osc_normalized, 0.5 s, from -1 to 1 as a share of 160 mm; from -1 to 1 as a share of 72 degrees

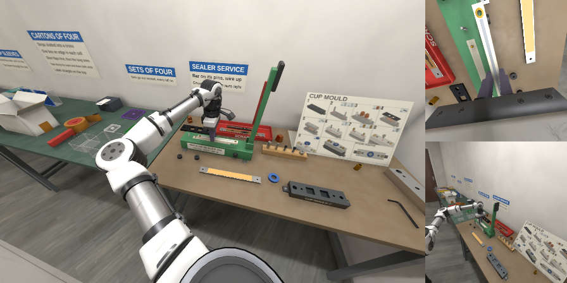R 744 175 916, 0 -4 -100, -100 -4 0, 15. Base. Camera 251 25 1334, 72 22 -65, 29 -96 0

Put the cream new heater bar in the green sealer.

[0.098, 0.260, -0.170, 0.005, 0.000, -0.001, 1.00, 0.000, 0.000, 0.000]
